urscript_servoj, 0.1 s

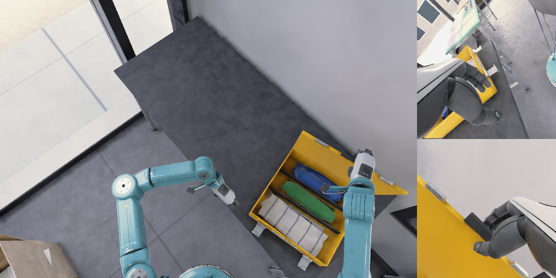R joints 115 8 -67 43 53 -65 29, 752 -99 452, 40 4 -91, 91 9 40, 25, tips 15 28 124, 21 67 126, 4 67 125. L joints 89 57 -77 103 112 -69 -48, 464 195 164, 1 0 -100, 0 100 0, 50, tips 15 -14 124, 21 -79 125, 4 -79 125. Torso joints 265. Base. Camera 275 74 1339, 29 26 -92, 60 -80 -4
servoj([2.0117, 0.1325, -1.1617, 0.7445, 0.9223, -1.1328, 0.5115]) # right
rq_move(190) # right
set_thumb([0.015, 0.028, 0.124]) # right
set_index([0.021, 0.067, 0.126]) # right
set_middle([0.004, 0.067, 0.125]) # right
servoj([1.5483, 0.9933, -1.3437, 1.8060, 1.9507, -1.2064, -0.8400]) # left
rq_move(122) # left
set_thumb([0.015, -0.014, 0.124]) # left
set_index([0.021, -0.079, 0.125]) # left
set_middle([0.004, -0.079, 0.125]) # left
set_torso([0.265])
set_base([0.000, 0.000, 0.0000])

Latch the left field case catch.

servoj([1.9970, 0.1698, -1.1714, 0.8388, 0.8950, -1.1541, 0.5724]) # right
rq_move(189) # right
servoj([1.5487, 0.9929, -1.3438, 1.8068, 1.9501, -1.2062, -0.8387]) # left
rq_move(124) # left
set_thumb([0.015, -0.015, 0.124]) # left
set_base([0.000, 0.000, -0.0001])
